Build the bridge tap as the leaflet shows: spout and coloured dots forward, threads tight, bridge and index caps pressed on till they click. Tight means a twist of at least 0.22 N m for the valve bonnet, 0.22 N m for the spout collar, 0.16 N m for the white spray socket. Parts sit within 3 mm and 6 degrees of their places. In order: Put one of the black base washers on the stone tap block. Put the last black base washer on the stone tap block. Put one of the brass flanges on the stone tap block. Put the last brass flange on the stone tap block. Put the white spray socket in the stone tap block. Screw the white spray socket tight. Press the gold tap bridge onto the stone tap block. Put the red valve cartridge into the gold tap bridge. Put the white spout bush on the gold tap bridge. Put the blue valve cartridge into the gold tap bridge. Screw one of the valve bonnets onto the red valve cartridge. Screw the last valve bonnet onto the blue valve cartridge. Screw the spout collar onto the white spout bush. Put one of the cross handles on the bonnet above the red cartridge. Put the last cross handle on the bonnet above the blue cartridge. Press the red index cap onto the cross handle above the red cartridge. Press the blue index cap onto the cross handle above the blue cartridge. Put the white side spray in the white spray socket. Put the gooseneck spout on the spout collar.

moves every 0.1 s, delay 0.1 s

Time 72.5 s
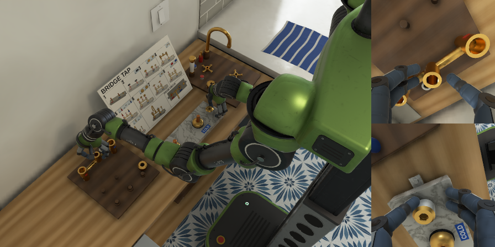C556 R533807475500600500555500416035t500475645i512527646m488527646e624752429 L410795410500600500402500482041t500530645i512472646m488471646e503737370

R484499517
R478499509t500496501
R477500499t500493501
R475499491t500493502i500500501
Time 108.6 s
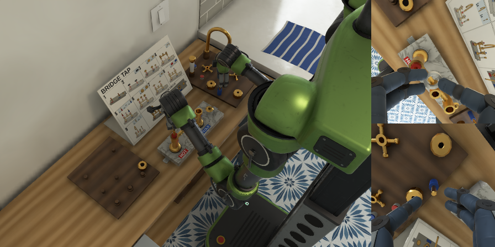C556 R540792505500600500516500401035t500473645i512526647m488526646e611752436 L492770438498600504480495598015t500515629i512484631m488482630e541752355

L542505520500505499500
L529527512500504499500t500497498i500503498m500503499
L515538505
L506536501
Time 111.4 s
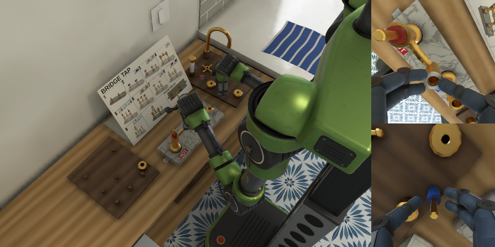C556 R540806505500600500517500401035t500474645i512526647m488526646e612752435 L501784442499600505485494599015t500516628i512484630m488482630e546752350

Lt500496498
Rt500503500i500496500m500496500
Rt500504500i500495500m500495500 Lt500499500i500501500m500501500
Rt500504500i500495500 L501499499t500501500i500499500m500499500
Rt500504500i500495500m500495500 L501498499t500503500i500498500m500498500
Rt500504500i500495500m500495500 L501496499t500504500i500496500m500496500
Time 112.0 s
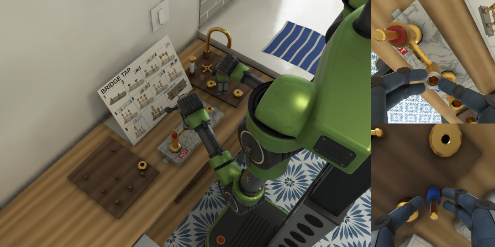C556 R540806505500600500517500401027t500477645i512521647m488522646e612752435 L501784442499600505485495599016t500516628i512484630m488482631e546752350

Rt500504500i500495500 L500492499t500505500i500495500
Rt500504500i500495500m500495500 L497486500500501502500t500504501
Rt500504500i500495500m500495500 L484478504500506510500t500503501
Rt500504500i500495500 L468472508500512519500t500502501
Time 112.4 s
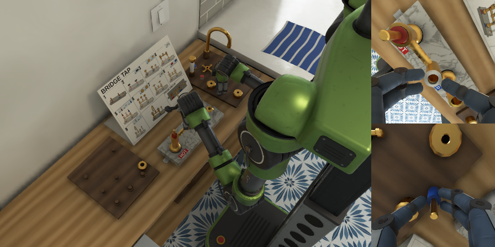C556 R540806505500600500517500401016t500482645i512516647m488515646e612752435 L499780443496600505487494599026t500521629i512479630m488478631e545752351

Rt500499500i500499500m500495500 L453466510499517527500
R500498500t500501500i500499499m500499500 L445462510497520532500
R500491500t500505498i500496498m500497499 L442458508494522535500t500501500
R499482498t500510497i500493498m500496498 L442457505492522536500
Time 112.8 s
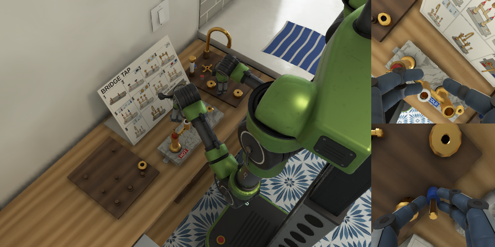C556 R540805505500600500517500401015t500482646i512515647m488514647e612752435 L480768446463592507512497599027t500522629i512478630m488478631e541751358

R495473488t500509497m500495498 L444457502489522536500
R488468477i500493498 L446457500487522536500
R482468465t500506498 L450458499485522536500
R477469458499500500500 L453460498483522535500
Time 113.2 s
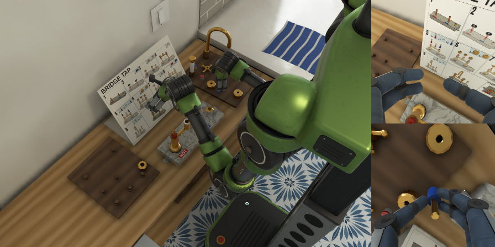C556 R538797500500600500517500401013t500484645i512514647m488514647e612752435 L462754447433573510532517593028t500523629i512478630m488478631e537750362

R475470454t500507497i500492497m500494497 L457463498481522534500
R474471454t500509497i500491497m500493497 L461466498479522533500
R474471454t500510496m500492497 L466470498476522531500
R474471454498500500500 L469474498475521530500
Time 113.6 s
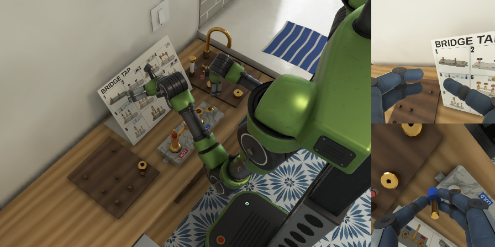C556 R527785483500600500517500401013t500484645i512514647m488513646e608752435 L445739447410541518541557571028t500523629i512478630m488478631e534749364

R475471453 L474479498473522528500
R474471453i500491496 L477484499472522527500
R475473454t500507498i500492497m500494498 L481489499471522525500
R477476457t500509497i500491497m500493498 L484495499470522523500
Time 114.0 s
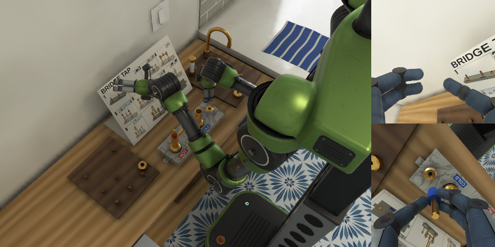C556 R518775467500600499517499401013t500484645i512514647m488513646e600751435 L436733447408519533531588537028t500523629i512478630m488478631e532749365

R483491469t500506498i500493497m500495498 L487501499469523521500
R491506482i500493498 L489507498468523520500
R497511493 L492514497466523518500
R500506498499500500500 L495520496466524516500
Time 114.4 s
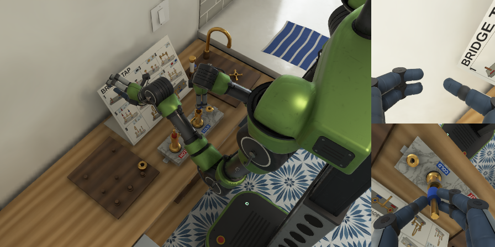C556 R513774459500600499517499401013t500484645i512514647m488513646e596750434 L431734447414513550514599500028t500523629i512478630m488478631e530749364

L497526494465524514500
L499531490465524512500
L500536486464525510500
L502540483464525508500
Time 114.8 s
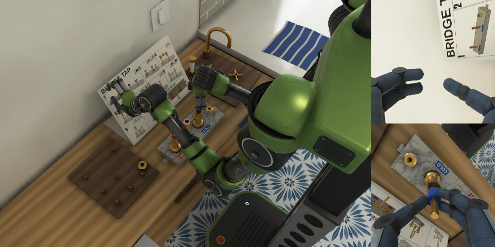C556 R513775459500600498516498401013t500484645i512514647m488513646e596750434 L430744445429524566491590458028t500523629i512478630m488478631e530749362

L504544480464525506500
L506546476464525505500
L508548472464526503500
L510549468464527501500
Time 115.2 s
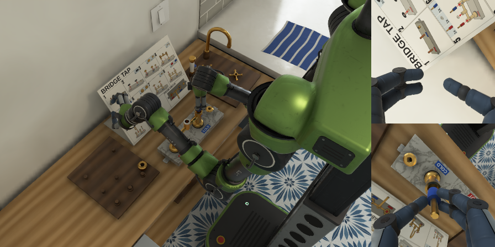C556 R513775458500600498516498401013t500484645i512514647m488513646e596750434 L432760438447549569467564430028t500523629i512478630m488478631e531750360

L511550463464527499500
L512550459464527498500
L512549456465527497500
L513547454465527496500
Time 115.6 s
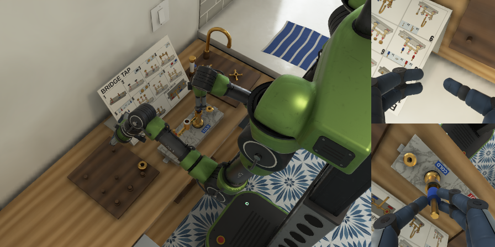C556 R513775458500600498516498401013t500484645i512514647m488513646e596750434 L436781423472580553440528425028t500523629i512478630m488478631e531750357

L514544451466528494500
L514540450467527494500
L512535453470526493500
L510530457474523494500
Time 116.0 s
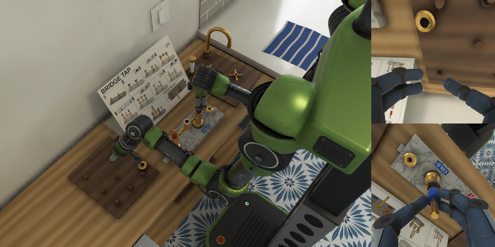C556 R513775458500600498516498401013t500484645i512514647m488513646e596750434 L441796405491597523419506442028t500523629i512478630m488478631e533750356

L508524464478520494500
L507519471482516495500
L504511482488510497500
L503504491
